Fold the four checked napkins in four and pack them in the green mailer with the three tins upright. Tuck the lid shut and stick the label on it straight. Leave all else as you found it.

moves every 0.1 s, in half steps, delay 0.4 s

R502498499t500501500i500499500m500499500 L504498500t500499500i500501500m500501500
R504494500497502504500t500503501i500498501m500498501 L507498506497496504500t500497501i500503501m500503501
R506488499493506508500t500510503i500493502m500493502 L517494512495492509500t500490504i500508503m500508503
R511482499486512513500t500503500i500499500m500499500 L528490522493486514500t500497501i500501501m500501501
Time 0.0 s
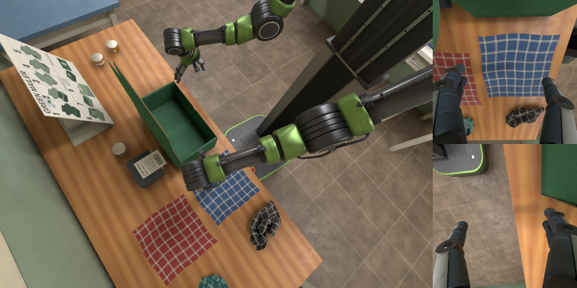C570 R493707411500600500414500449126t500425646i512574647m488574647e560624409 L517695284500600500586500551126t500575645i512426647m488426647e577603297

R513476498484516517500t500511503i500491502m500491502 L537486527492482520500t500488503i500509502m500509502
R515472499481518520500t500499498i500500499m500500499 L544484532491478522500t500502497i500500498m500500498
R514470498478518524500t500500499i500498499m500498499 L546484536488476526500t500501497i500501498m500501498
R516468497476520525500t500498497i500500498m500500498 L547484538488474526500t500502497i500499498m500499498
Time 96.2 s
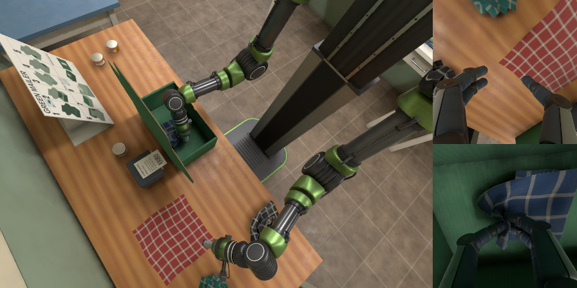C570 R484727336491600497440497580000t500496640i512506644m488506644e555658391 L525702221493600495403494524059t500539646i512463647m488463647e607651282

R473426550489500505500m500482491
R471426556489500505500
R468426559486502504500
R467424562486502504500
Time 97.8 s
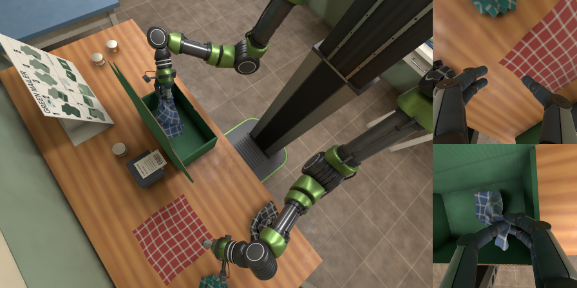C570 R464696370483594472444515582000t500496640i512506644m488506644e549657397 L525702221493600495403494524059t500539646i512463647m488463647e607651282

hold
hold
hold
R507510492501502497500
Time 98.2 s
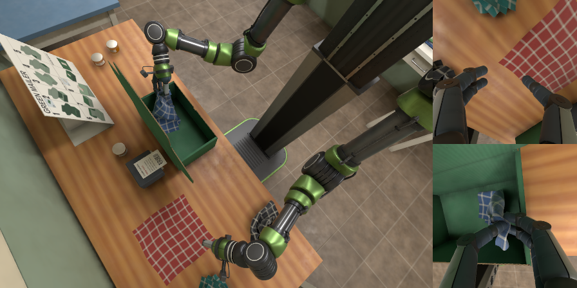C570 R462695373483594471445515582000t500496640i512506644m488506644e548657398 L525702221493600495403494524059t500539646i512463647m488463647e607651282

R512520483504502494500
R518532472505502491500
R520538464506502490500
R523542460506504490500
R526542457507504488500
R527538454506504490500
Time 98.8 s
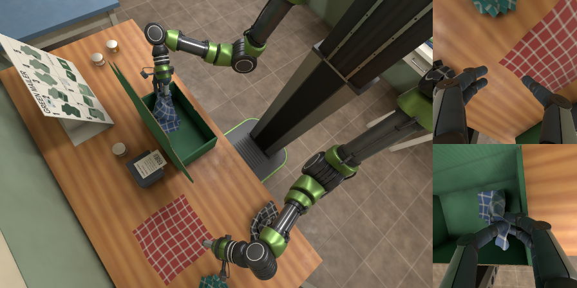C570 R463698371485595472446516582000t500496640i512506644m488506644e548657397 L525702221493600495403495524059t500539646i512463647m488463647e607651282

R529536449505504491500
R533534443504504494500
R532534441504504494500
R527534450504502494500
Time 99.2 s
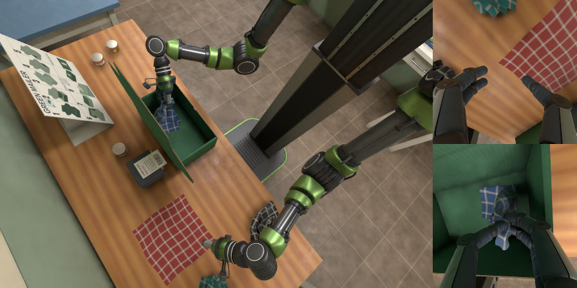C570 R467705365491597476448516584000t500496640i512506644m488506644e550657396 L525702221493600495403494524059t500539646i512463647m488463647e607651282

R519534460504502494500
R511534477505504496500
R504536489508504498500
R497538499510504502500
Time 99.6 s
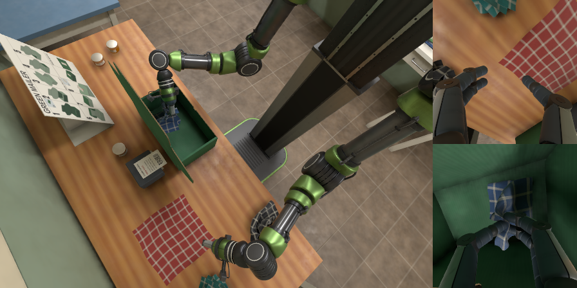C570 R472711355494598479451515586000t500496640i512506645m488506644e552658394 L525702221493600495403494524059t500539646i512463647m488463647e607651282

R495538503511504504500
R494538505511504504500
R494536505508504503500
R494530505508504503500
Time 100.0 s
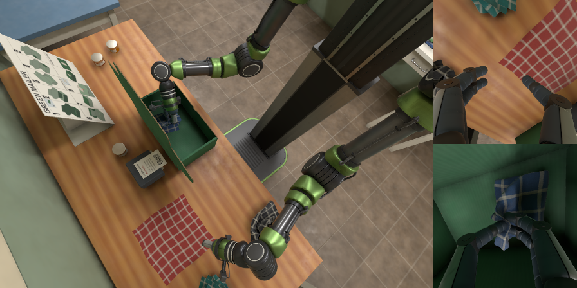C570 R473717351497598483453513587000t500496640i512506645m488506644e552658394 L525702221493600495403494524059t500539646i512463647m488463647e607651282

R495524504
hold
R501506502503500501500
hold
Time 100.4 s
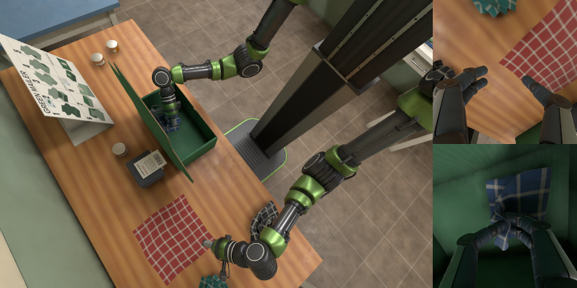C570 R472723352495599489454508589000t500496640i512506645m488506644e551657393 L525702221493600495403494524059t500539646i512463647m488463647e607651282

hold
hold
Rt500515493i500485493m500486494
Rt500510496i500489495m500490496
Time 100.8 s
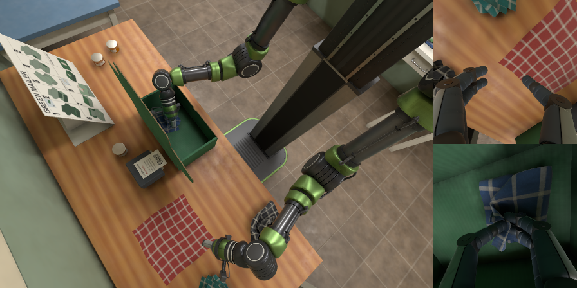C570 R472726353494599491455505589000t500496640i512506645m488506644e550657393 L525702221493600495403494524059t500539646i512463647m488463647e607651282

Rt500508497i500491496m500492497
R504500498t500501500i500497498m500498499
Rt500490503i500506501m500507501
R505498497t500487504i500509501m500510501
R504498498t500483504i500513501m500513501
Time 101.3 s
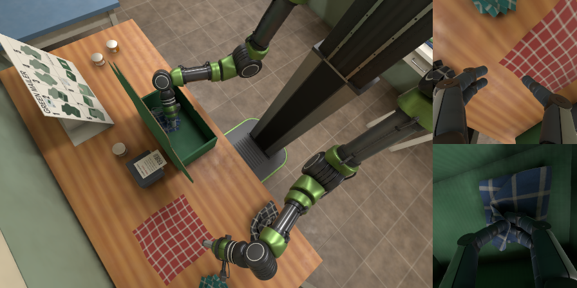C570 R472726353494599491455505589000t500496641i512507645m488507645e550657393 L525702221493600495403494524059t500539646i512463647m488463647e607651282

R503498496t500490502i500509501m500508501
R503498496t500493501i500507501m500507501
R505498497
R505496497t500495500i500505500m500506500
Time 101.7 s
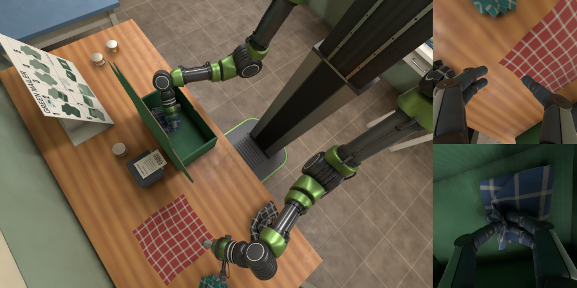C570 R472726352494599491455505589014t500484645i512514646m488515646e551657393 L525702221493600495403494524059t500539646i512463647m488463647e607651282

R505496497m500504500
R504492498
R504486498t500499500
R504474500
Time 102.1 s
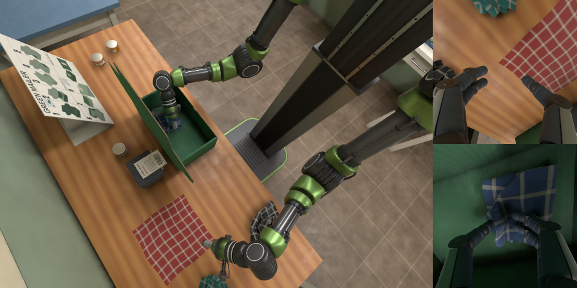C570 R472726351494599491455505589028t500477646i512521647m488522647e551657393 L525702221493600495403494524059t500539646i512463647m488463647e607651282

R506460499
R506448499
R508442498
R513436494498500501500
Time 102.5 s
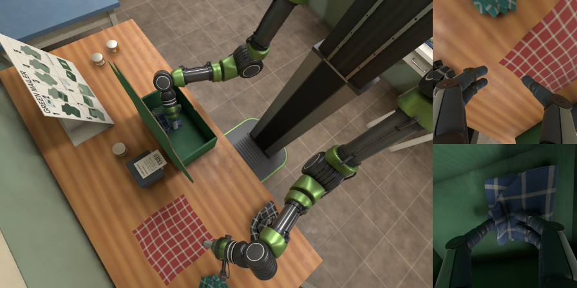C570 R473724351494599491455505589033t500474646i512524647m488524646e552658393 L525702221493600495403494524059t500539646i512463647m488463647e607651282

R522432485495498504500
R535426472494494510500
R551420458490490516500
R562414449488486521500
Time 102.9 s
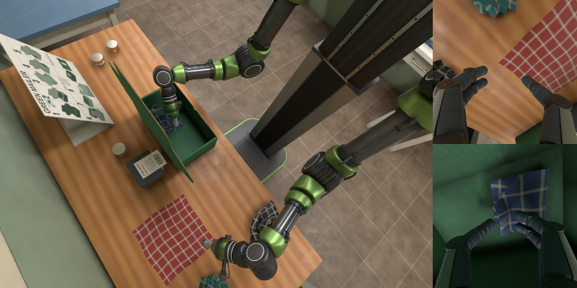C570 R474715351493599491455505589033t500474646i512524647m488524646e553658393 L525702221493600495403494524059t500539646i512463647m488463647e607651282

R569414441484484523500
R567422444483486521500
R557436451484488518500
R541454465489490514500
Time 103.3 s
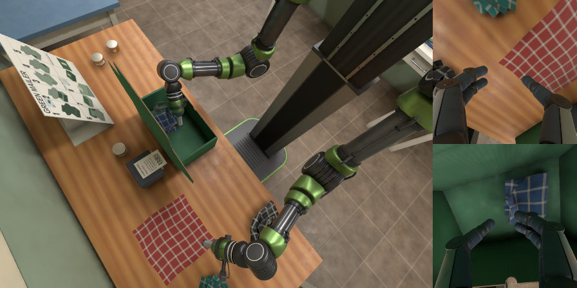C570 R481702344486598486450505587033t500474646i512524647m488524646e561659395 L525702221493600495403495524059t500539646i512463647m488463647e607651282

hold
R510488493
hold
hold
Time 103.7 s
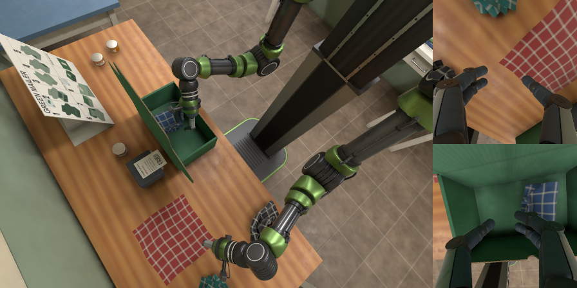C570 R490691335476594477444506582033t500474646i512524647m488524646e570659398 L526702221493600495403494524059t500539646i512463647m488463647e607651282

hold
L495502504500502500500t500503500i500497500m500497500
L490506507500504500500t500504500i500496500m500496500
L481512511501506497500t500505500i500494500m500495500
L477514513501508497500
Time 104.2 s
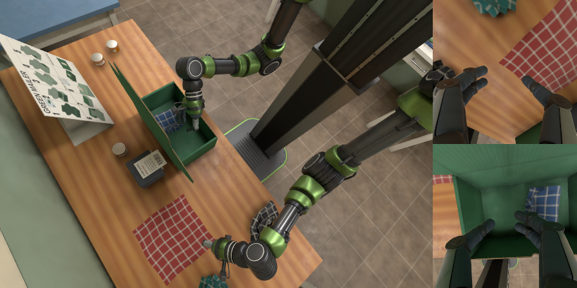C570 R491689334476594475442506581033t500474646i512524647m488524646e570659399 L525702221493600495403494524059t500539646i512463647m488463647e607651282

L474516515501508497500t500505500i500495500m500495500
L470516516501510497500i500496500
L467518518501510497500t500505500i500495500m500494500
L465518519501510497500t500504500i500496500
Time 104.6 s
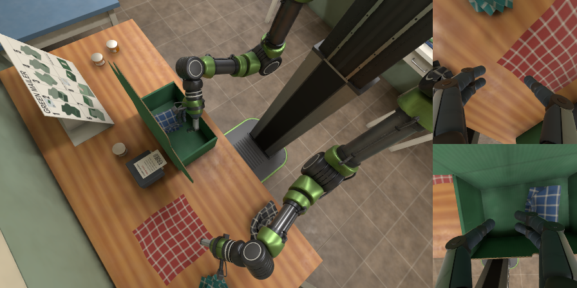C570 R491689334476594475442506581033t500474646i512524647m488524646e570659399 L523704222494600495404495527068t500543646i512458647m488458647e605651281

L465520519501510497500t500505500i500494500m500494500
L463520520501512497500t500505500
L463522520501512497500t500505500i500494500m500495500
L463522520501512497500t500505500m500495500
